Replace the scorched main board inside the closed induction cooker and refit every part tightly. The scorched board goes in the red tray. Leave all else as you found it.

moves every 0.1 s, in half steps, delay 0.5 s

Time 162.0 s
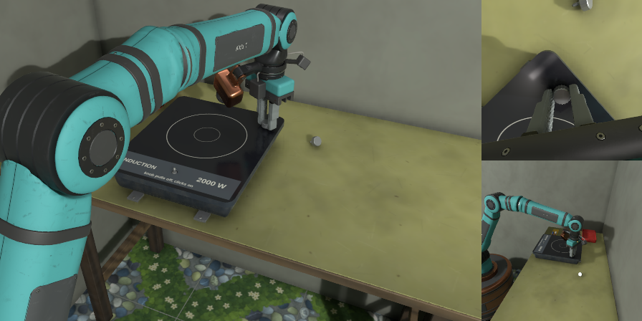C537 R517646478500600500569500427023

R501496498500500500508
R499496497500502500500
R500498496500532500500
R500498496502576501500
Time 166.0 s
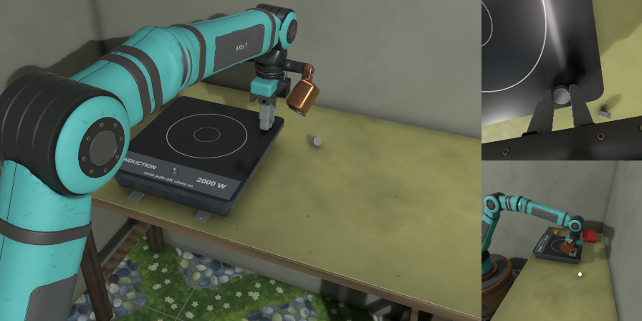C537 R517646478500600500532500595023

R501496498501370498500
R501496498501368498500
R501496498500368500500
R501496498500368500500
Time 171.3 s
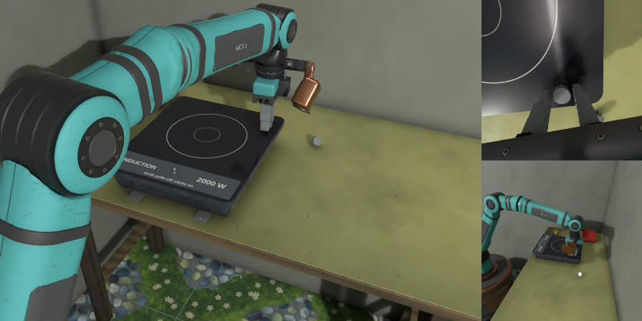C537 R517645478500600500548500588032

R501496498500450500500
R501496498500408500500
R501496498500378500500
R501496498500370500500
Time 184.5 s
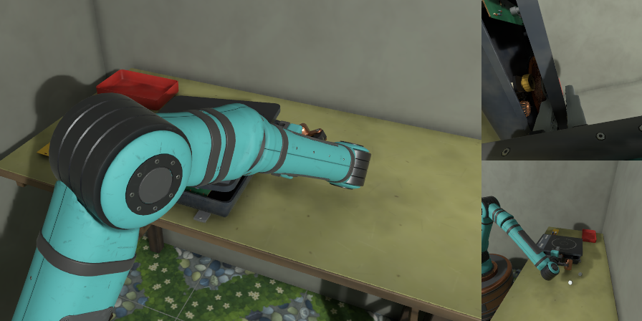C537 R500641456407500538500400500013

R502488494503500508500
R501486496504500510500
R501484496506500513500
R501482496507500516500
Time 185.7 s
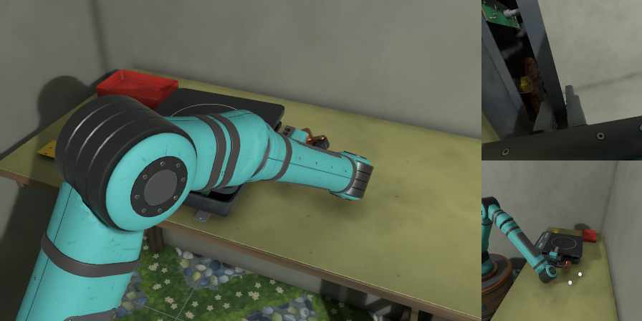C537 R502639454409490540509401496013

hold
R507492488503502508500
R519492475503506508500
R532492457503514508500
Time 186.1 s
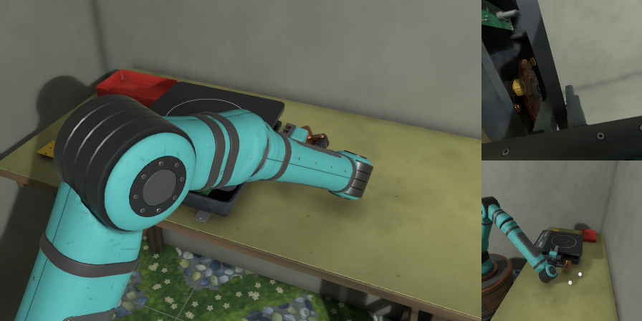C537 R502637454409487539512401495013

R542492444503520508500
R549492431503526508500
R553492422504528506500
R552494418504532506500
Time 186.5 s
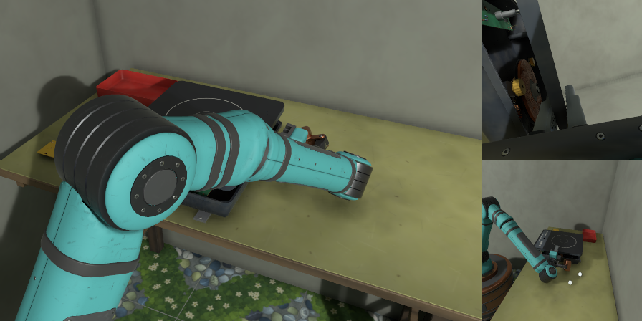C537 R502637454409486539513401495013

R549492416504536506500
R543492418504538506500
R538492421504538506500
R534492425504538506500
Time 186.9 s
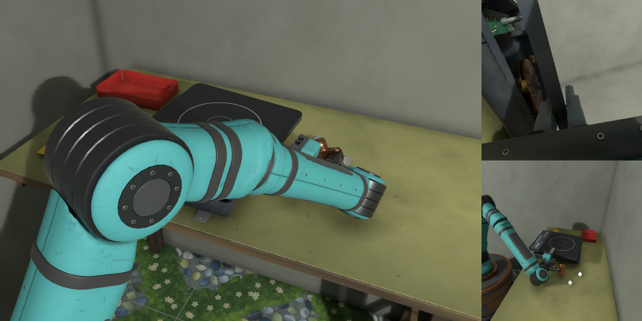C537 R510637443416485552513401493013

R531492428504538506500
R528492431505538504500
R524492434505538504500
R523494438507538503500
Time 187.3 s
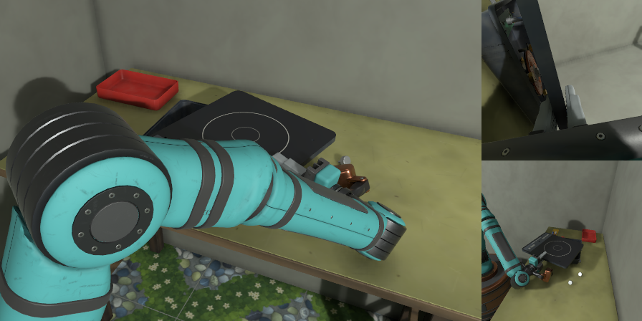C537 R520637429431485571511401490013

R522494440507538503500
R523492442507536503500
R522492444506538502500
R522492446506538502500
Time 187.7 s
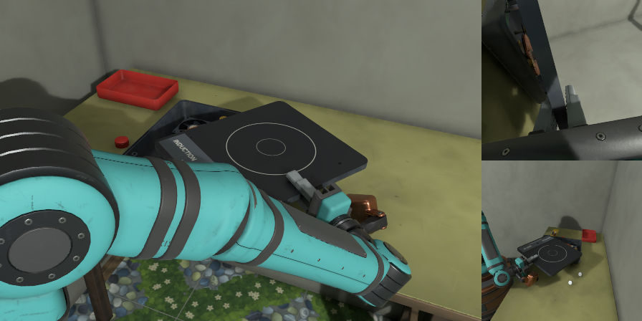C537 R526637416453486587508401488013

R521492448506538502500
R523492449506536500500
R526492450506536500500
R531492450506536500500
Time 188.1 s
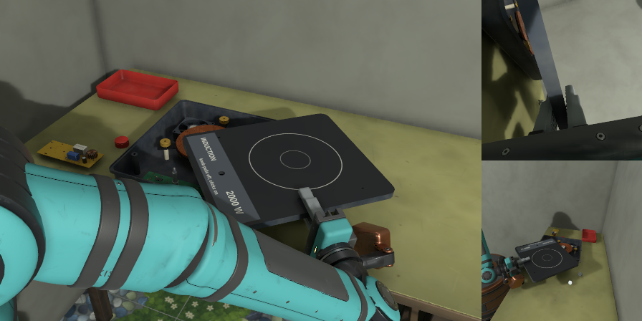C537 R530637406474486595506401487013

R531492450506536500500
R534496453507534499500
R536502454507532499500
R535520460507528499500
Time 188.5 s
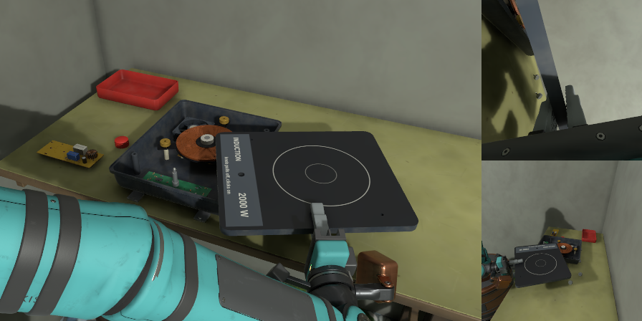C537 R535637396500487599503401487013

R531538465505524498500
R524556477506514496500
R517568485
R509568493
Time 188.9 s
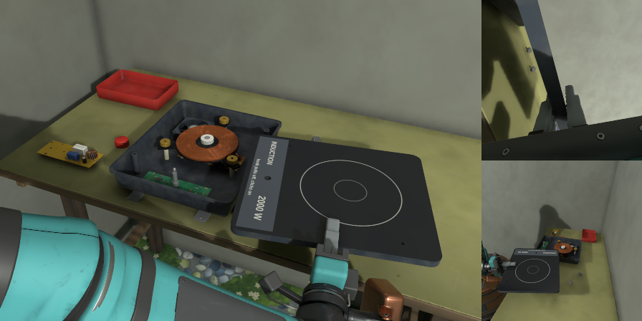C537 R541638387525487596500401487013

R505560498
R500540500504502500500
R497526503
R496514500503500499500
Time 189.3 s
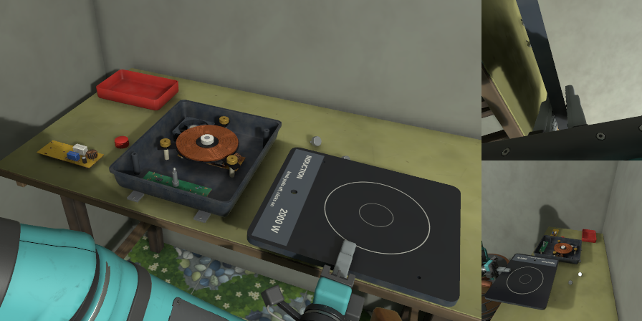C537 R547644380541487591497401487013

R497510501
R499506502
R499504502502500501500
hold
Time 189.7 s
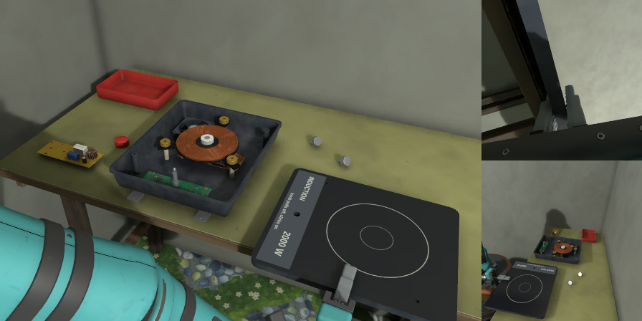C537 R549657379541488590498401488013

hold
hold
R498500499499500497513
hold
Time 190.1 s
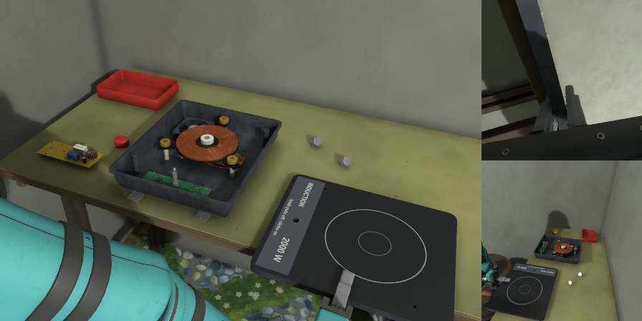C537 R548660379541487591496401488013

hold
hold
R492498488
R483502467
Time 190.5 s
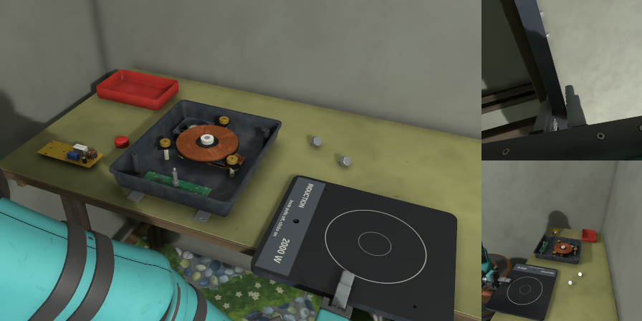C537 R548660379541488591496401488013

R474504447
R467506431
R470490434
R475466449
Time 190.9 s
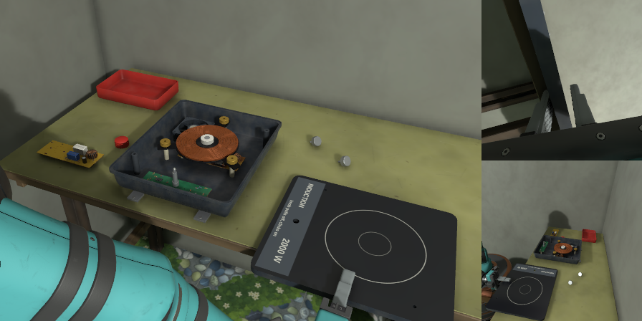C537 R548661379541488591495401489026

R483432472494494504500
R487404488483488510500
R486390507470480520500
R476388527460474529500
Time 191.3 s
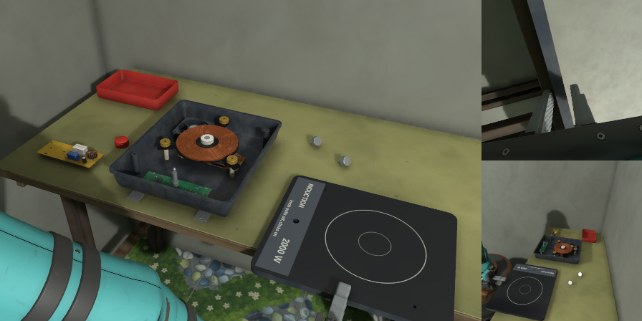C537 R544662369541488591495401489026

R466406553450474538500
R454432578444476544500
R444462596439482549506
R439486605437490550500
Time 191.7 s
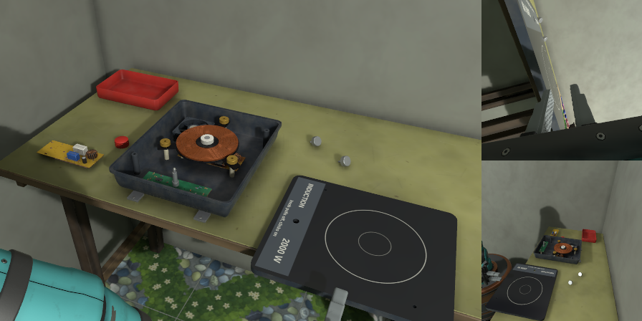C537 R542652365538492592498400492026

R441500604436498548500
R444506596438508542500
R448510591439518538500
R451508586442526533500
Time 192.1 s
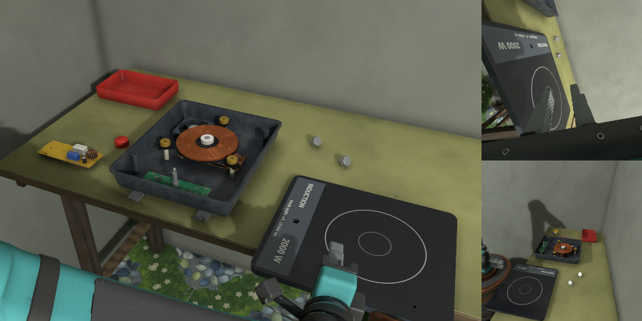C537 R536635373521525595519404521026

R453508585443532529500
R455506585447538524500
R454506587449544520500
R452504593449548519500
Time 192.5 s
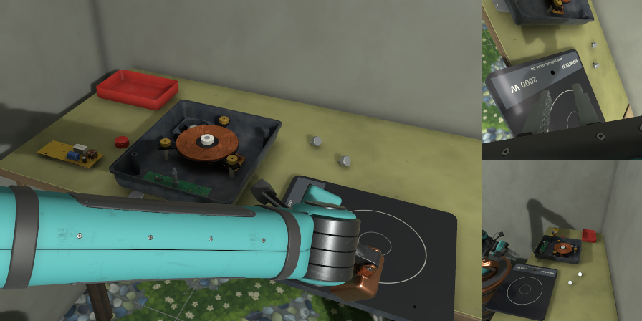C537 R525635394504566575546432557032

R448502598451552515500
R445502605454550514500
R444502609459548511500
R444506609466542510500
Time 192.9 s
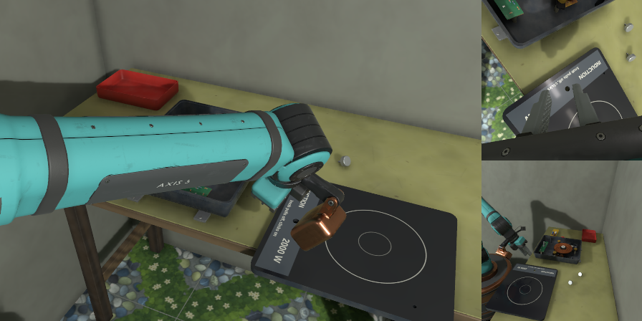C537 R517636409503588547568464563032

R444510607475534509500
R451518595484526509500
R462526573491516507500
R477528547497510503500
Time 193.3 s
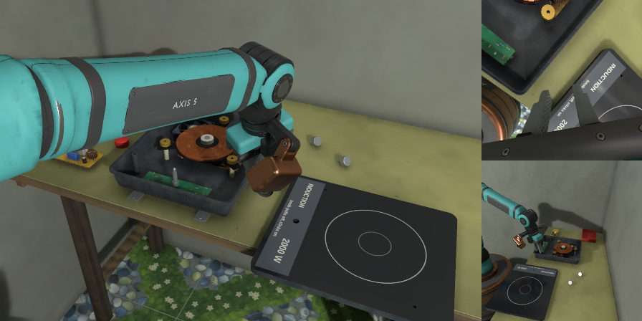C537 R508637428504598517588488546032

R488518519499504502500
R496504505
hold
hold
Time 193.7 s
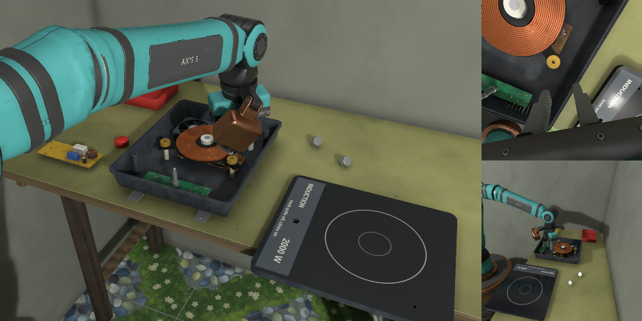C537 R499640446501600501596498528032

hold
hold
hold
R501498496
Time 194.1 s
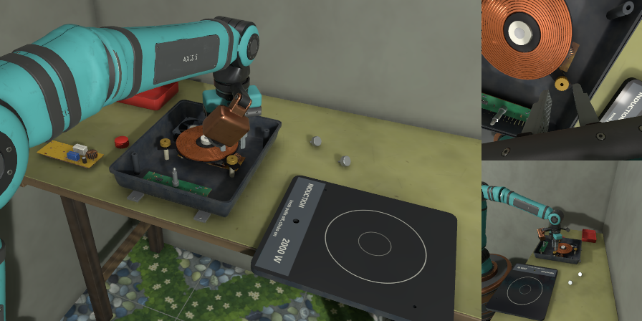C537 R497643451500600500597500525032

R502498494
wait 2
R501496498
hold
R501500498
R499518497
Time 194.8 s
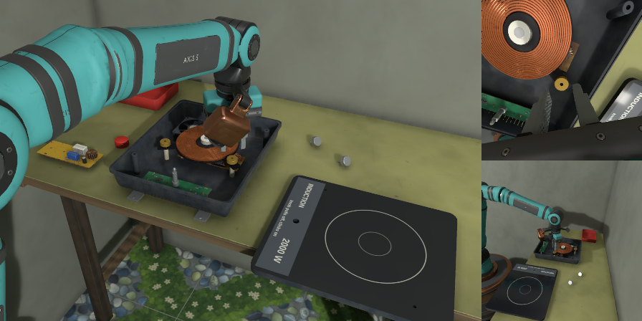C537 R497643450500600500597500525032

R498538499
R498544499
R500538500
R499522497
hold
R499500497
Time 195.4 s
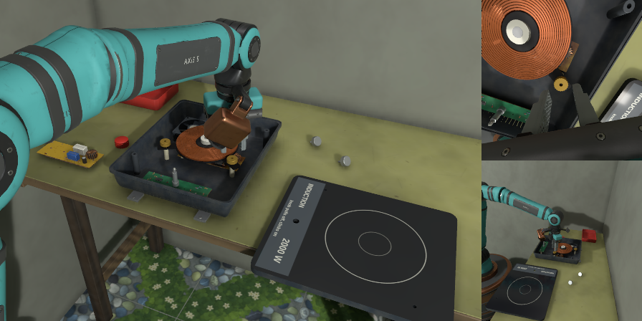C537 R497646451500600500597500525032

hold
hold
R501498498500500500468
hold
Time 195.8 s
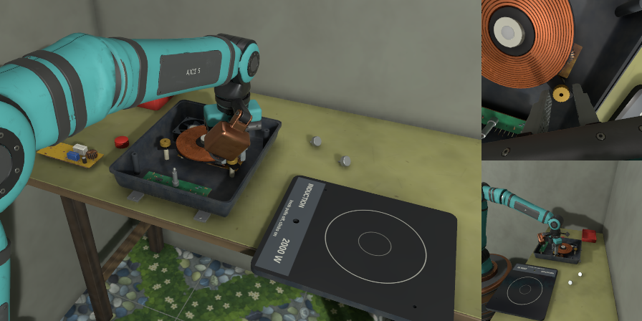C537 R497651451500600500597500525032

hold
hold
R501498498500494500500
R501498498500460500500
R501498498500416500500
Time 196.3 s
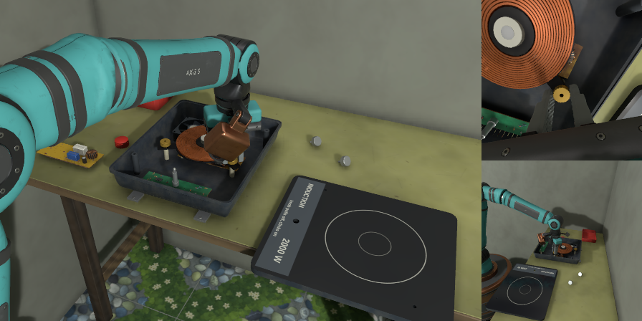C537 R497651451500600500597500525023

R501498498500384500500
R501498498500372500500
R501498498500370500500
R501498498500370500500
R501498498500370500500
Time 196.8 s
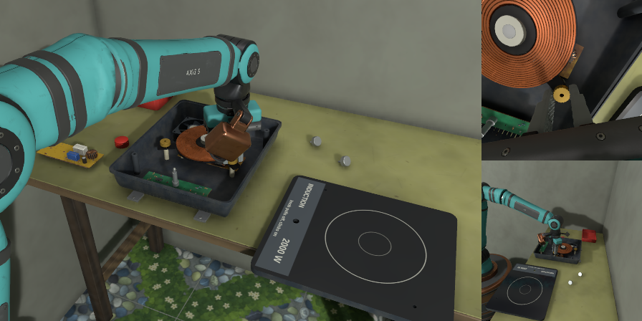C537 R497651451500600500593500538023

R501498498500370500500
R501498498500370500500
R501498498500370500500
R501498498500370500500
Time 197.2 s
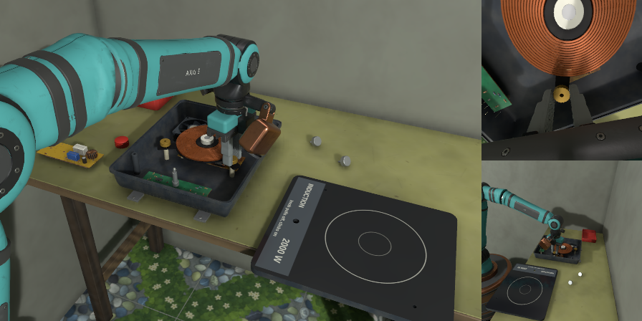C537 R497651451500600500539500592023

R501498498500370500500
R501498498500370500500
R501498498500370500500
R501498498500370500500
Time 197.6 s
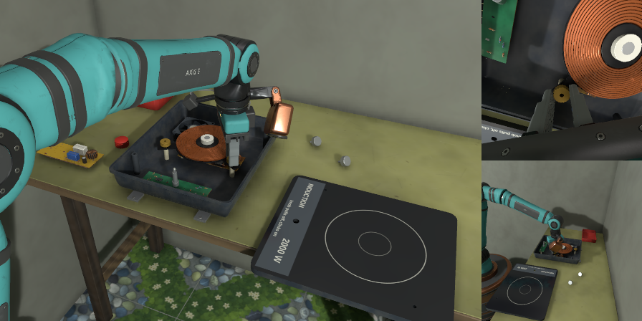C537 R497651451500600500461500592023

R501498498502370501500
R501496498502370501500
R501496498500370500500
R501498498500368500500
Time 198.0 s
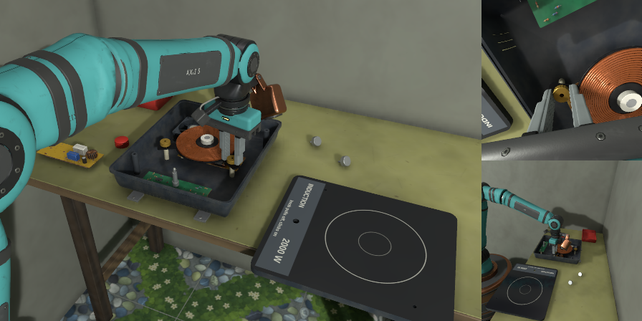C537 R497651451500600500411500545023

R501498498500368500500
R501498498500370500500
R501498498500370500500
R501498498500370500500
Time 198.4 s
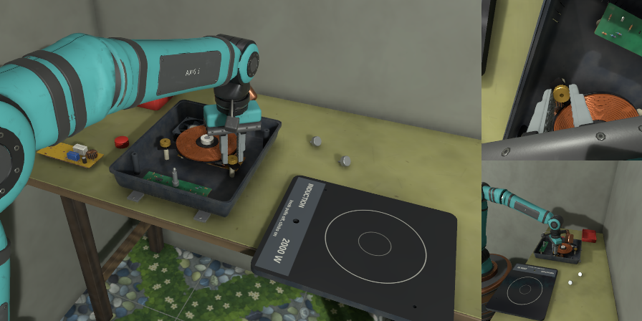C537 R497651451500600500410500457023

R501498498500370500500
R501498498500370500500
R501498498500370500500
R501498498500394500500
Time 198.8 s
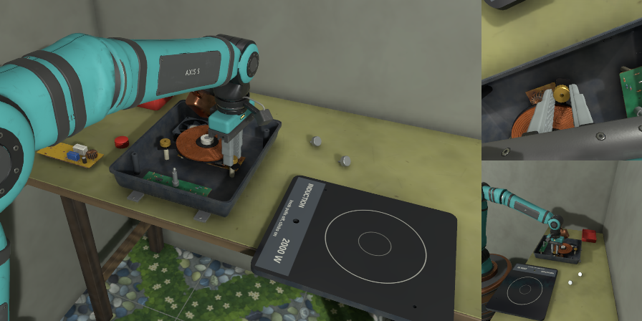C537 R497651451500600500469500405023

R501498498500438500500
R501498498500476500500
hold
hold
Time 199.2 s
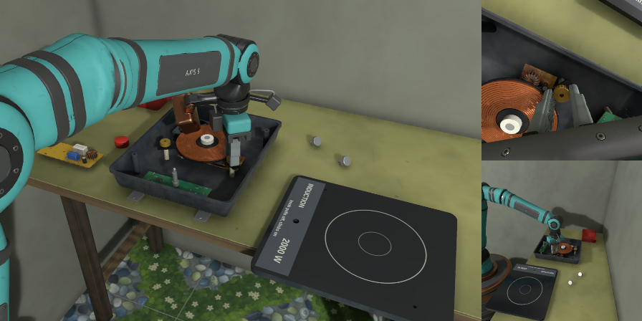C537 R497651451500600500547500412023

hold
R501498498500500500510
R501498498500500500508
hold
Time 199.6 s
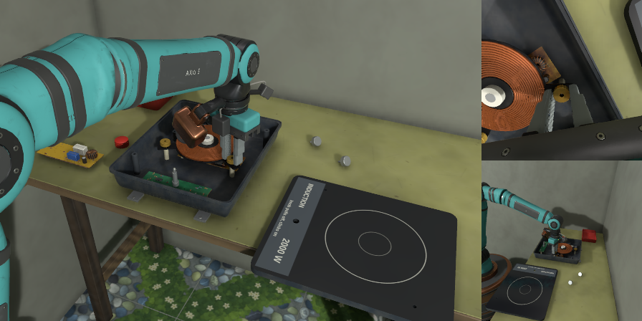C537 R497651451500600500576500435023

hold
R499496497500526500500
R499496497500568500500
R499496497500606500500
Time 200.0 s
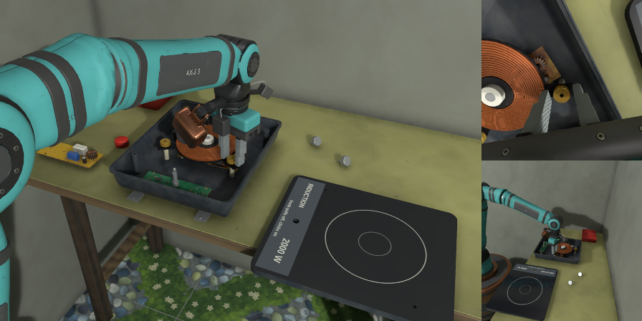C537 R497651451500600500577500436031

R499496497500626500500
R501498498500630500500
R501498498500632500500
R501498498500632500500
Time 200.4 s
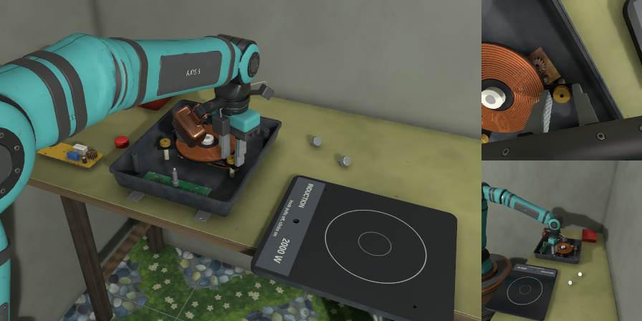C537 R497651451500600500571500429031

R499496497503632499500
R499496497503630499500
R500496496503630499500
R501498496500630500500
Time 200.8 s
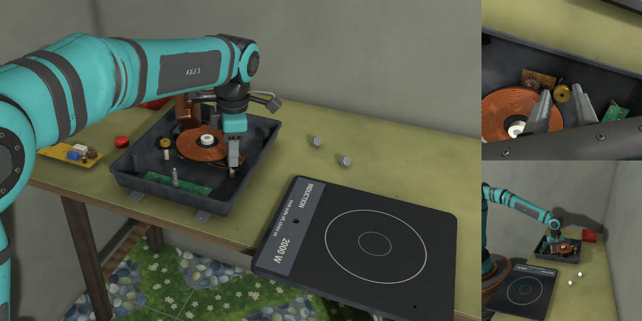C537 R497651451500600499493499400031

R501498498500632500500
R501498498500632500500
R499496497500632500500
R499496497500630500500
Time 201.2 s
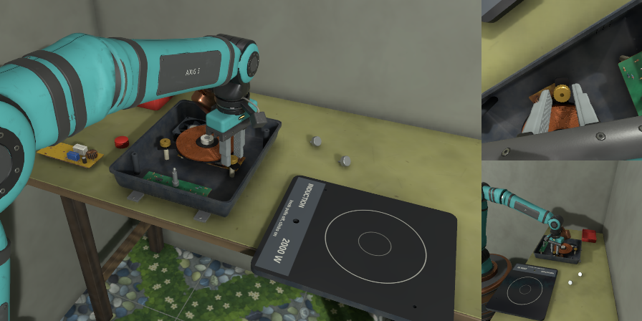C537 R497651451500600500422500437031

R499496497500630500500
R501498498501630498500
R501498498501632498500
R499498497501632498500
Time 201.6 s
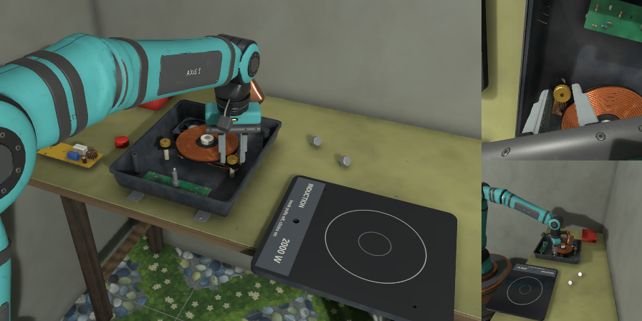C537 R497651451500600500400500504031

R499498497500632500500
R499496497500630500500
R501496498500630500500
R501496498500630500500
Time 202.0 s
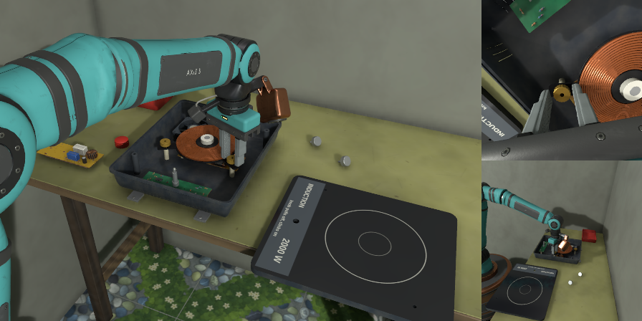C537 R497651451500600500434500575031

R499498497500632500500
R499498497500614500469
R499498497500572500500
R501496498500532500500
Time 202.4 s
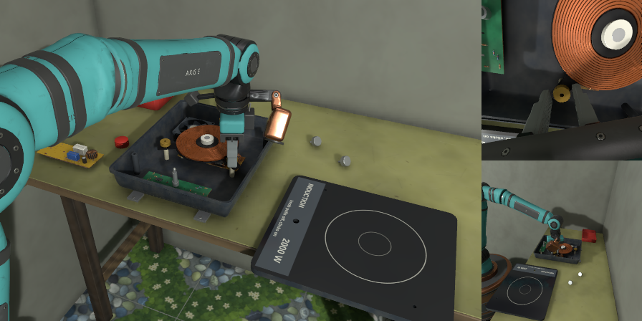C537 R497651451500600500520500598031

hold
R501496498500484500500
R501496498500440500500
R501496498500400500500
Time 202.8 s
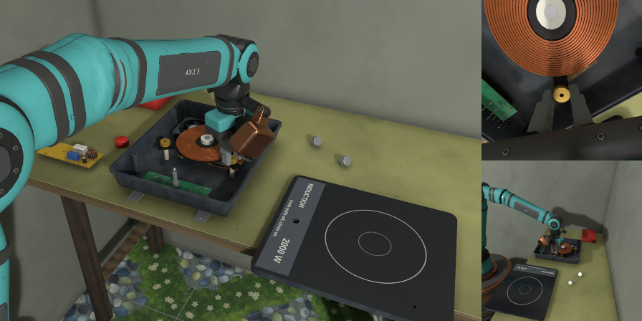C537 R497651451500600500576500565022

R501496498500376500500
R501496498500370500500
R501496498500368500500
R501496498500368500500
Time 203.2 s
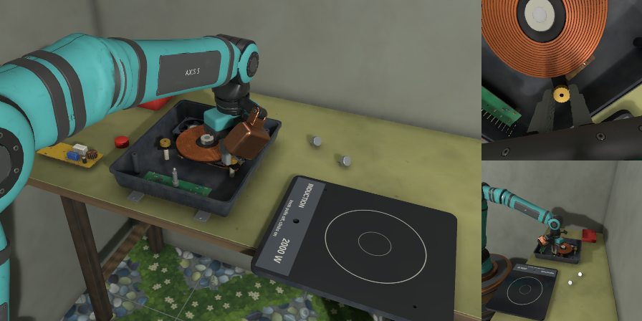C537 R497651451500600500577500564022

R501496498500370500500
R501496498500370500500
R499496497500370500500
R499496497500368500500
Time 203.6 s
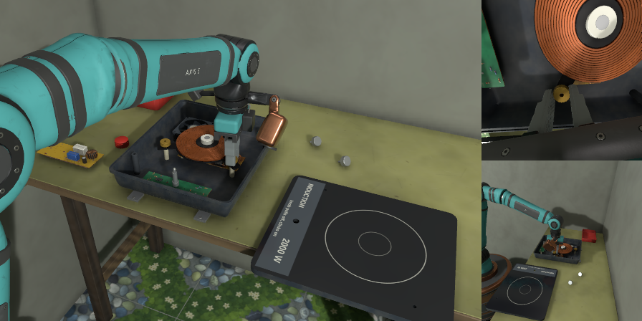C537 R497651451500600500513500599022

R501496498500368500500
R501496498500368500500
R501498498500368500500
R501496498500370500500
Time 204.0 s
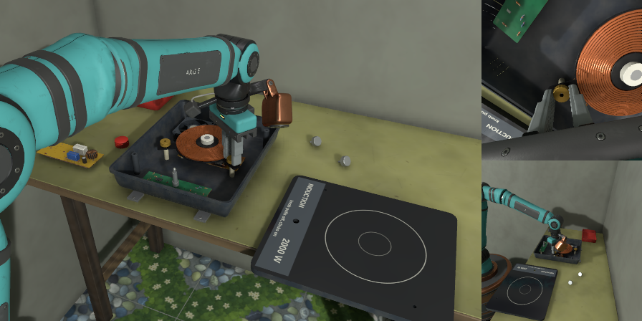C537 R497651451500600500437500577022

R501496498500370500500
R501496498500370500500
R501496498500368500500
R501496498500368500500
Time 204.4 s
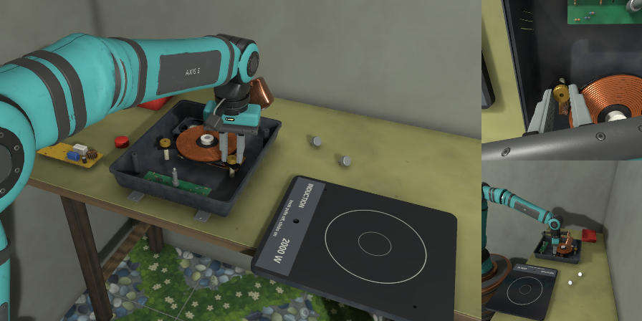C537 R497651451500600500400500506022

R501496498500368500500
R501496498500368500500
R501496498500370500500
R501496498500370500500
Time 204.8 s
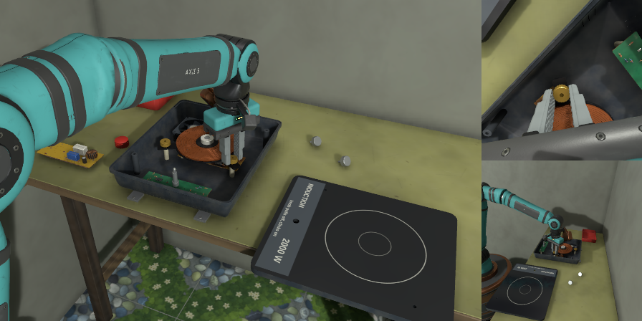C537 R497651451500600500427500432022

R501496498500370500500
R501498498500378500500
R501498498500418500500
hold
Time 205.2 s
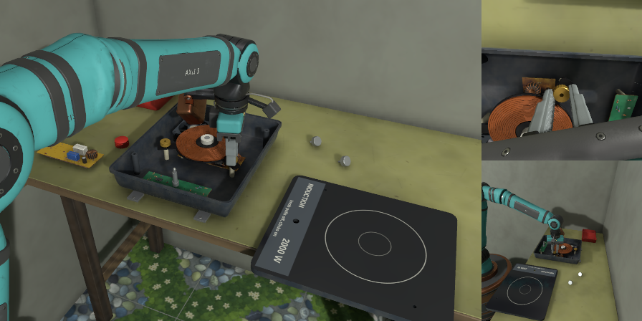C537 R497651451500600500510500400022

R501498498500490500500
hold
hold
R501498498500502500510
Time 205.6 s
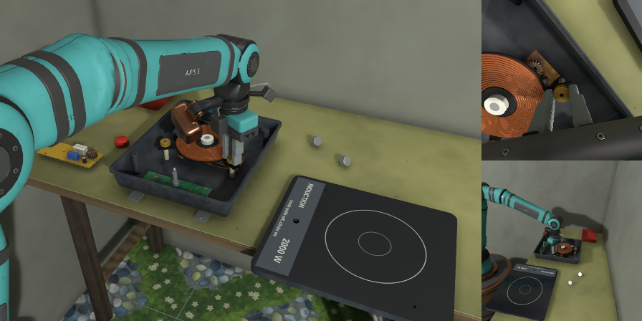C537 R497651451500600500570500429022

R501498498500502500509
hold
hold
R499496497500510500500
